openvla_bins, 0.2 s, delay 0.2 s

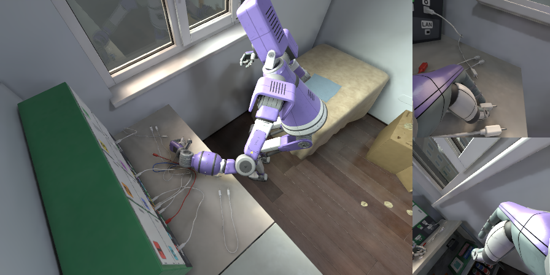R 260 -491 1341, -45 89 -11, -86 -40 33, 13, tips 15 27 124, 15 66 125, 6 44 74, -10 41 66. L -150 19 1184, 25 -28 93, 96 17 -20, 2, tips 15 -34 124, 16 -59 126, 6 -44 74, -10 -40 66. Base. Camera 1006, -7 -54 -84

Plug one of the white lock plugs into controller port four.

128 128 128 128 128 128 32 128 128 128 128 128 128 128 128 128 128 128 128 128 128 128 128 128 128 0 128 127 128 128 128 128 128 128 126 128 128 127 128 128 128
